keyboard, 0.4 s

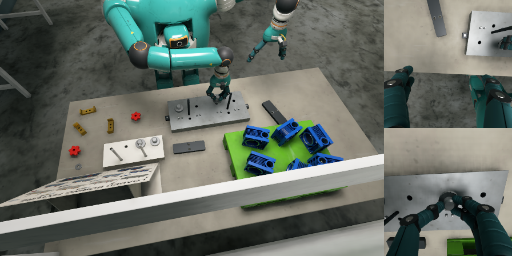R 111 739 597, -1 100 0, 98 1 18, 11, tips 0 -14 144, 12 15 147, -12 12 146. L 319 601 707, 0 100 0, -99 0 -17, 126, tips 0 75 145, 12 -74 147, -12 -74 147. Base. Camera 822, -1 87 50, 100 1 0

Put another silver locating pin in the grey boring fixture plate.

R> f5 x11 thumb 0 0 2 index 0 -1 -1
